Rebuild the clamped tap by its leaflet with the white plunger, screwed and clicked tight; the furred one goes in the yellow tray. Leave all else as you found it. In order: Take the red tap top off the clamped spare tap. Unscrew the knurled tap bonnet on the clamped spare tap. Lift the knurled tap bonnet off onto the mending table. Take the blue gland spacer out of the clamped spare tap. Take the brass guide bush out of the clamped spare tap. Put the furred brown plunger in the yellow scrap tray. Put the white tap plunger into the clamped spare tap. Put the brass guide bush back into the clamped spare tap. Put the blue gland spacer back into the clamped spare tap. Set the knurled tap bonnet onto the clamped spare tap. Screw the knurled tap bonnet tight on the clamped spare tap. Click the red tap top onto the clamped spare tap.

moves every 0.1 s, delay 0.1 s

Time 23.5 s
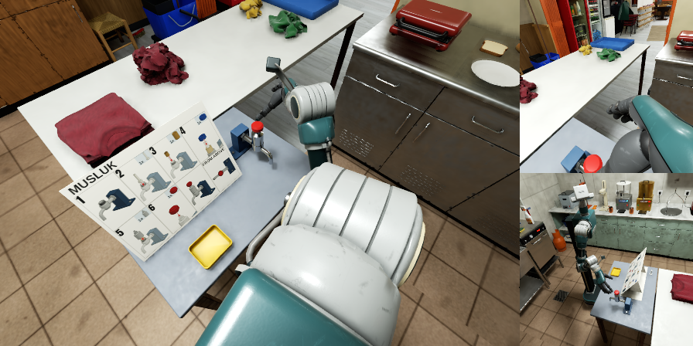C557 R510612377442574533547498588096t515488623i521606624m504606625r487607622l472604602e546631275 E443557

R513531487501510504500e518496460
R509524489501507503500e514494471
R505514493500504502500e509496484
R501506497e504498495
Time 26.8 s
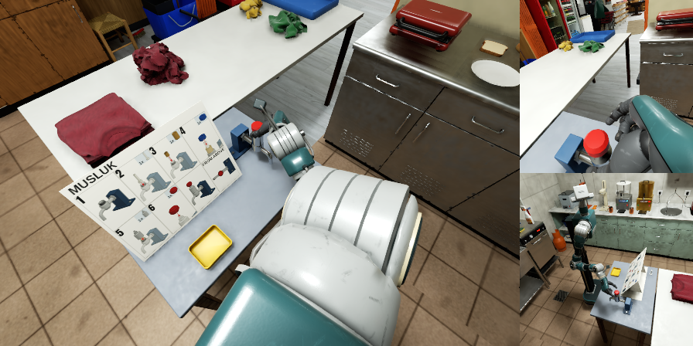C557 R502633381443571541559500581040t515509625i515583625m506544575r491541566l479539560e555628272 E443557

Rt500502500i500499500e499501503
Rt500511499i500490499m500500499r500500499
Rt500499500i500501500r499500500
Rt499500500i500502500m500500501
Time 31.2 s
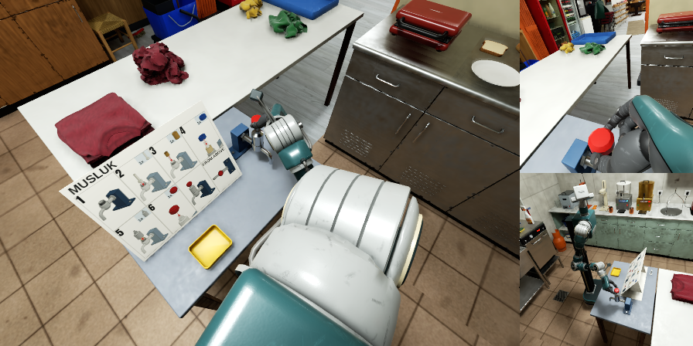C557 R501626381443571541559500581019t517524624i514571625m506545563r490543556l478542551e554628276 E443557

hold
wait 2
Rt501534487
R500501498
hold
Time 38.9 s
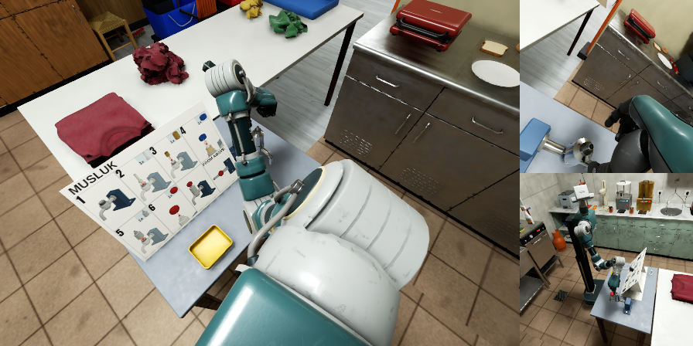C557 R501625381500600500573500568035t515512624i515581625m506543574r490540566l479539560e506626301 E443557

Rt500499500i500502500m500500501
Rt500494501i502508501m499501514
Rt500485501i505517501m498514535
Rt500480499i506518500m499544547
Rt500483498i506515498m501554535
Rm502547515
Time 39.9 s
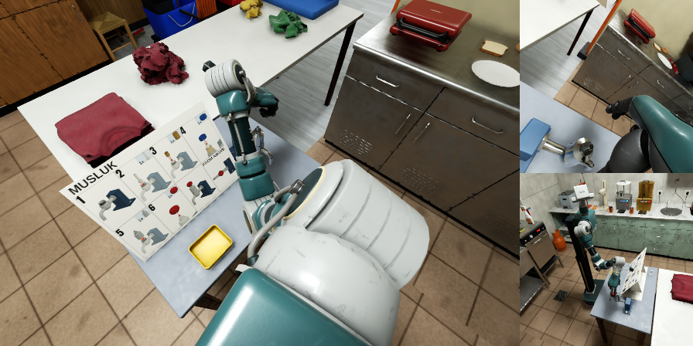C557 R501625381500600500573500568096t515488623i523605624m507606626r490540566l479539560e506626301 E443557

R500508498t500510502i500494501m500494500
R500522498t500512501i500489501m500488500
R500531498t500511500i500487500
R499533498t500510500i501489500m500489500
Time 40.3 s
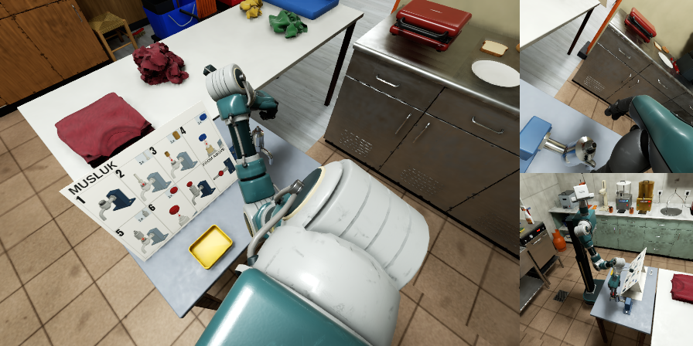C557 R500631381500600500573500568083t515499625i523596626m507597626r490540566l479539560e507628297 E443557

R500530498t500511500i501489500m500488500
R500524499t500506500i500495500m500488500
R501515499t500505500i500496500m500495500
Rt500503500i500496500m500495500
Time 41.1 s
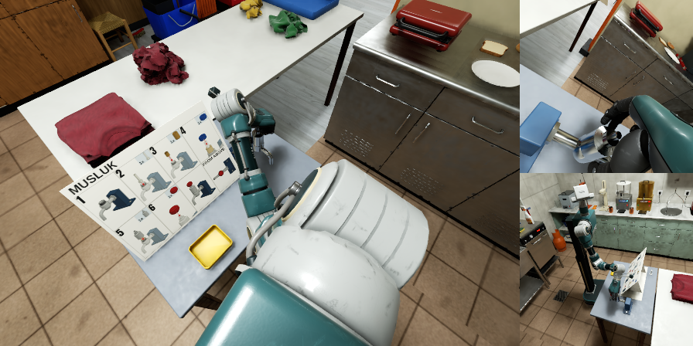C557 R500644381500600500573500568054t515512625i524581626m506581626r490540566l479539560e508630292 E443557

Rt500504500i500495500m500495500
Rt500504500i500495500m500495500r500500501
Rt500504500i500495500m500495500
Rt500504500i500495500m500495500
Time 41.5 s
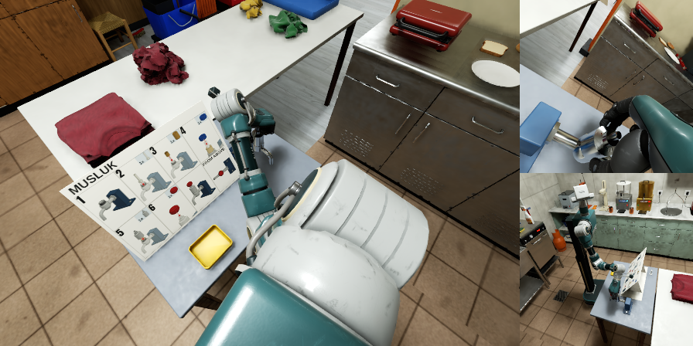C557 R500644381500600500573500568041t515518624i524574625m506574625r490540566l479539560e508630292 E443557

Rt500504500i500495500m500495500
Rt500504500i500495500m500495500
Rt500503500i500499500m500498500
Rt501516496i499493498m500493497r500500498l500500498
Rt502529491i498487496m499487494r500500497l500500497
Rt503535488i498483495m499484493
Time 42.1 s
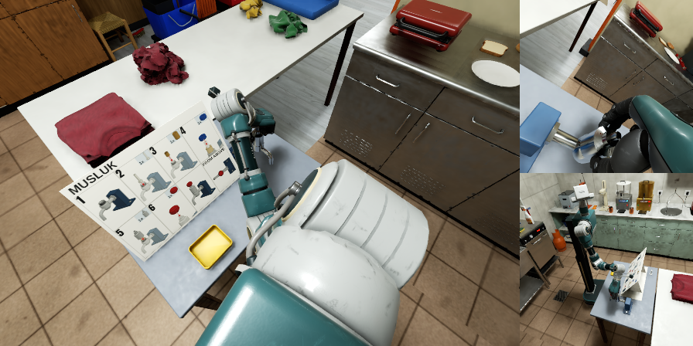C557 R500644381500600500573500568035t515520624i524571625m506570626r490540566l479539559e508630292 E443557

Rr500500497l501500497
R500499499500498500500t503534488i498482495m500482493r500500497
R500499499500496500500l501501498
R500499499500494500500r500500497l500500498
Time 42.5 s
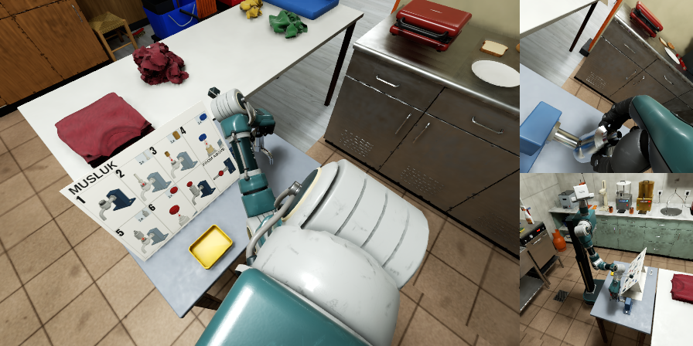C557 R500644381500600500572500569032t516522624i524570625m506569625r490540561l479539555e509630292 E443557

R500499499500492500500
R500499499500491500500t501534488m499483494r500501497l500500498
R499499499501490500500
R499499499501488500500
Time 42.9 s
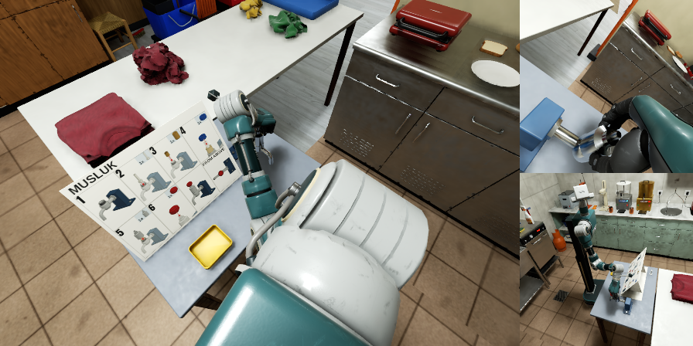C557 R500644381500600500566500575032t518522624i524570625m506569625r490540559l479539554e511631291 E443557

R499499499500486500500t498535488r499501498l500501499e521502500
R499499499500485500500e531501504
R498499499500483500500
R498499499500481500500t495534488m501485494r500501499l500501499e526500500
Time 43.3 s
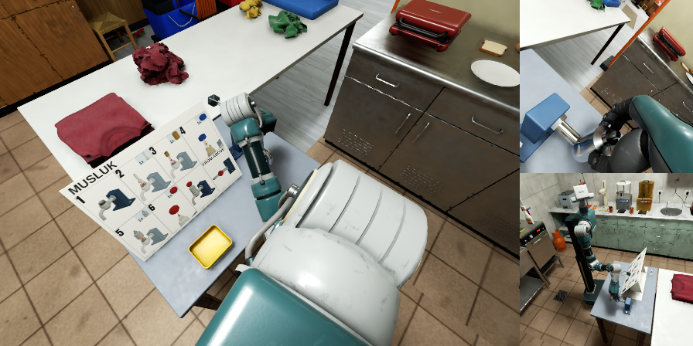C557 R500644381501600500549500587032t520522624i524570625m505567625r490541557l478540552e522631291 E443557

R498500498500480500500
R498500498500484500500
hold
hold
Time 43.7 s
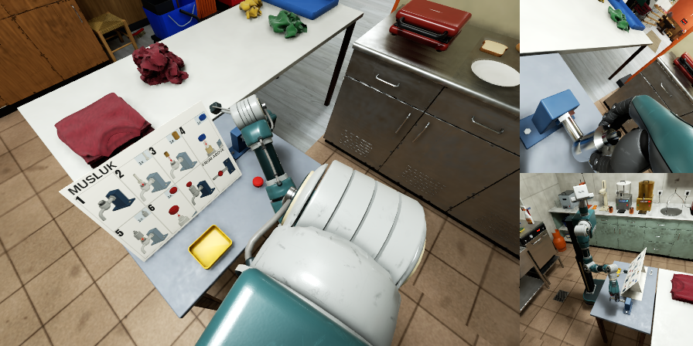C557 R500644381501600500528499596032t516523624i524570625m506569625r490542556l478541551e528631290 E443557

hold
R500500498500497501500t504532489m499480492r500501500
R501500497499486501500t505527492i497486496m500484494
R501500497499472500500t505523494i497488497m500486495
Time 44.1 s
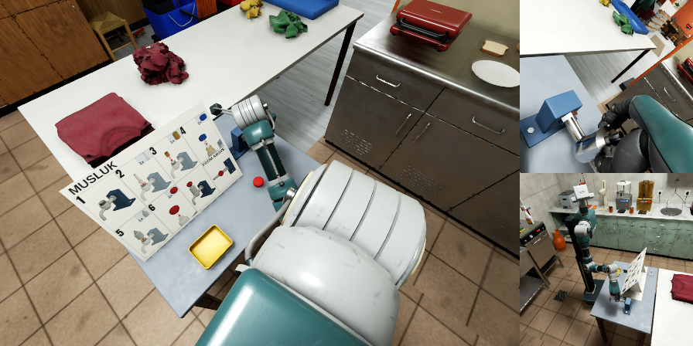C557 R500644381500600501523499597032t510523624i525569625m506571626r490543556l478541551e531631290 E443557

R501500497499458499500t505520495i497489497m500487496
R501501497499449500500t504518496i498490498m500488497
R501501497499445500500t504517496i498490498m500489497
R501501496499444500500t503516497i499491498
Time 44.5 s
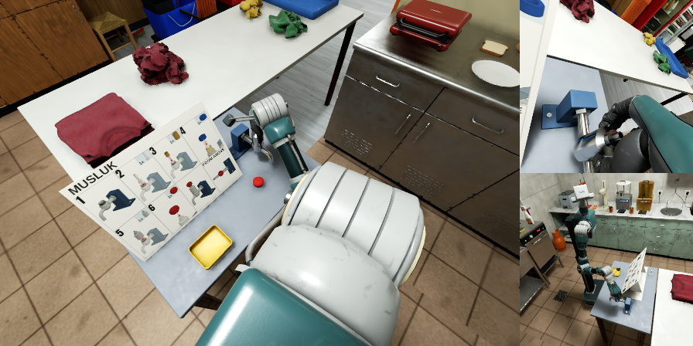C557 R500644381501600501461500592033t513522624i524570625m506571626r490543556l478541551e551625294 E443557

R501501496498444500500t503515497e537471529
R502501496498444500500t503514497e523471535
R502502496498443500500e512472539
R502502496499443500500i498492498m500490497e502471542
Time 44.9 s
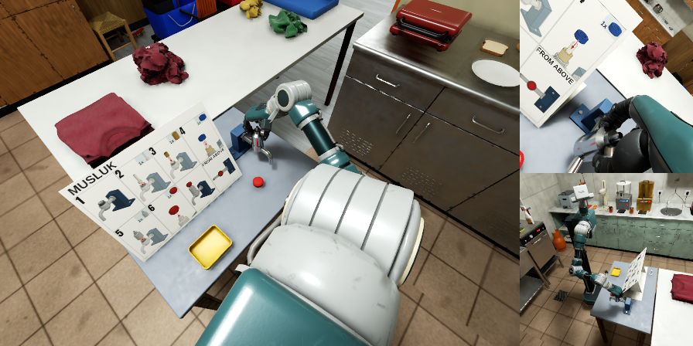C557 R500643381501600501406500535033t513522624i524570625m506571626r490543556l478541551e561613308 E443557

R503501497499444499500t504514497e493470544
R503501497498444499500
R503501497498443499500
R504501498499443499500
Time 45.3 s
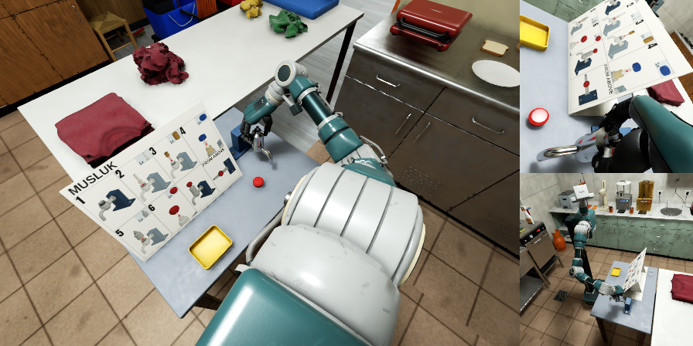C557 R500643381500600501411500455034t514521624i523570625m506570625r490543556l478541551e556601326 E443557

R505501498499444499500
R505501498499446499500
R504501499499453499500e473481522
R504501499499463498500e483479518
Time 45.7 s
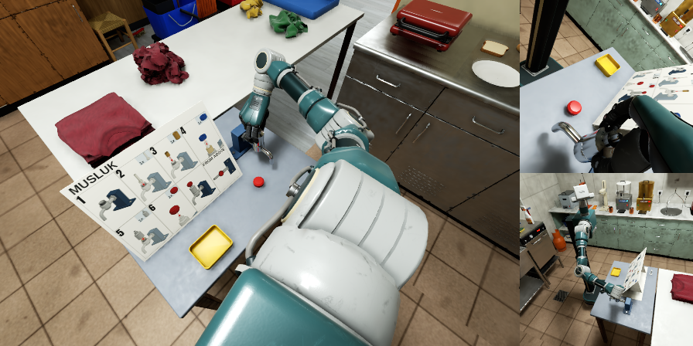C557 R500643381499600501470500405034t514521624i523569625m506570625r490543556l478541551e545592338 E443557

R505501499500479498500e492485511
R505501499500492499500
hold
hold
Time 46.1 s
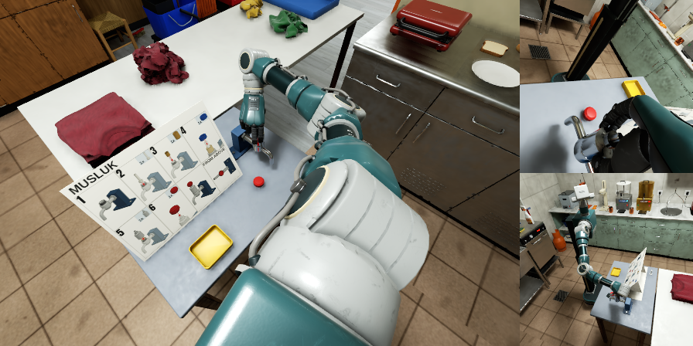C557 R500643381499600500496500400034t514521624i523569625m506570625r490543556l478541551e544588340 E443557

R501499498500500500500
hold
hold
hold
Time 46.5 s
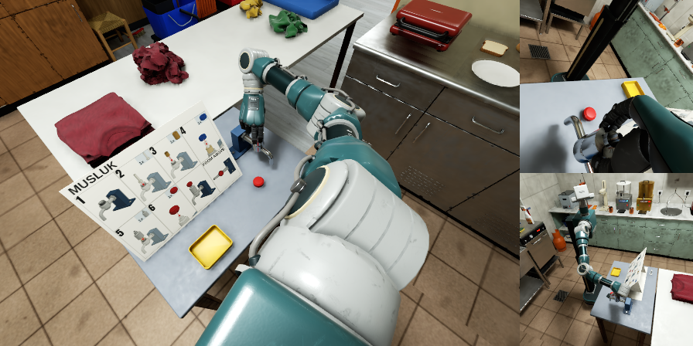C557 R500643381498600500497500400034t514521624i523569625m506570625r490543556l478541551e543588340 E443557

R500499498500500500500
hold
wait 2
R501499498t503515497i500494499m500493498
R503500498500503499500t501507499i500497500m500497499
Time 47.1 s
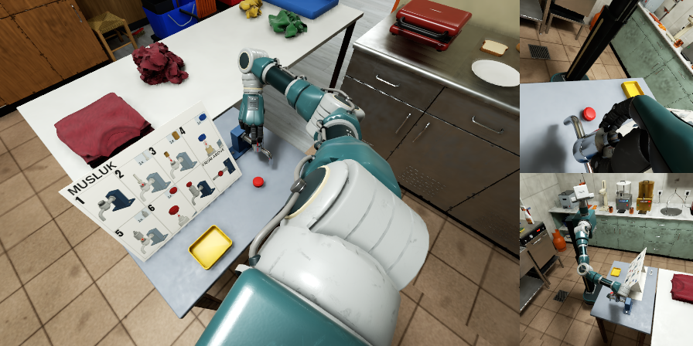C557 R499643381498600500497500400034t515521624i523569625m506570625r490543556l478541551e543588340 E443557

R505501499501507498500t499500500i499500500m499500500e504496501
R505501499501513498500t500499500i499501500m500501500
R504501499500519499500t501498500i500502500m500501500
R502501498500528500500t501498500i500503500m501501500
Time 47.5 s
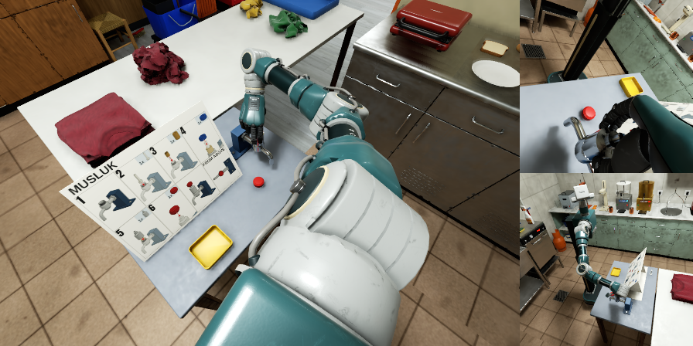C557 R500643381500600500487500401036t513520624i523570625m506572626r490543556l478541551e545587340 E443557

R500500498501537500500t501496500i500504500m500502500
R500500498501545500500t501496500i500506500m500507499r500498504l501498502
R500499498501551501500m500507499r500499504l501498505
R499499497501553501500i501504500m500504500r500497504l501498505
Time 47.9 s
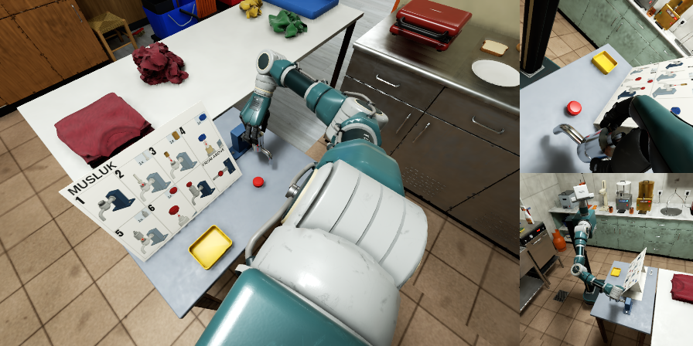C557 R501644381501600500440501420044t515516624i523575625m506576626r490542557l478541551e556588335 E443557

R499498497501553501500r500499505
R499498498501553501500m500499500r500499505l500500502
R499499498501553500500m500499500r500501503l500500502
R499499498501552500500r500500502
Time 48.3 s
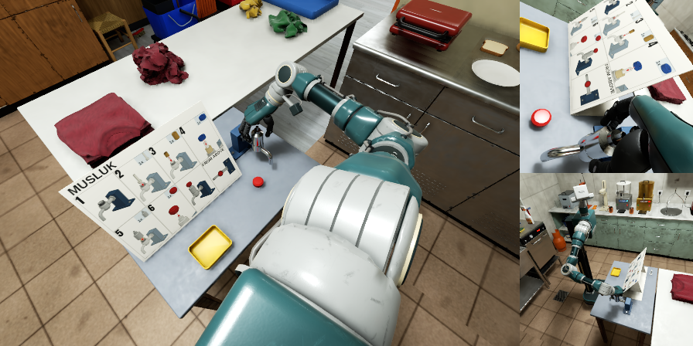C557 R500644381501600499400501495049t515515624i524579625m506579625r490540564l479539557e574593319 E443557

R499499498502551501500r500500502l500500502e514517469
R499499498502551501500
R499499499501550500500e494527476
R499499500501551500500
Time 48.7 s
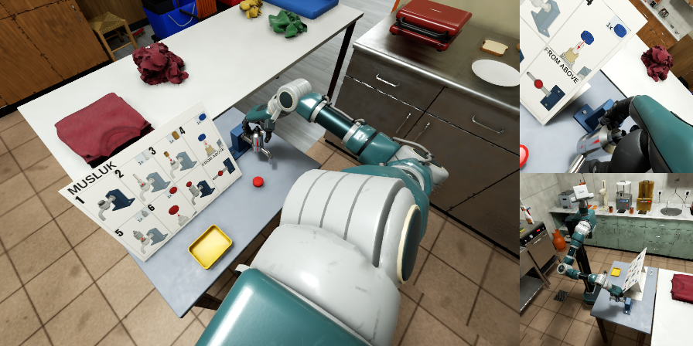C557 R500644380500600500423500564049t515515624i524579625m506579625r490540566l478539559e577601307 E443557

R498499500501552500500
R498499500501553499500
R499499500501554499500
R499499500501554499500
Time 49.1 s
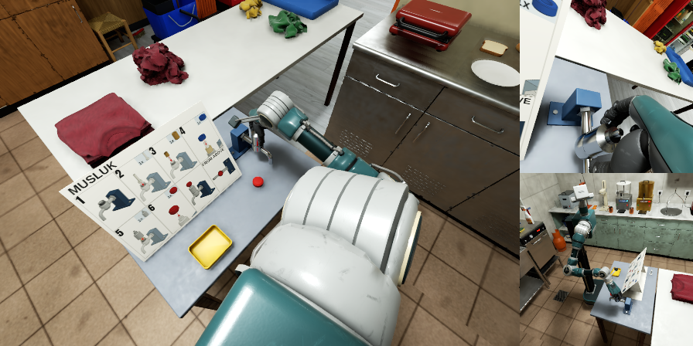C557 R500644381500600500489500599049t515515624i524579625m506579625r490540566l478539559e562616303 E443557

R499499500501553499500
R499499499500547499500
R499499498500538499500
R500499498500524499500
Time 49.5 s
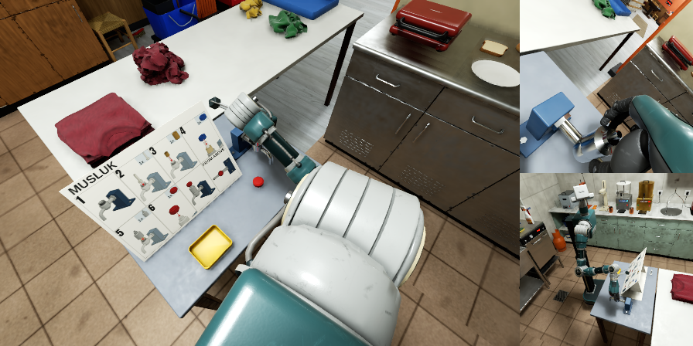C557 R500644381499600500552500586049t515515624i524579625m506579625r490540566l478539559e546622305 E443557

hold
hold
hold
hold
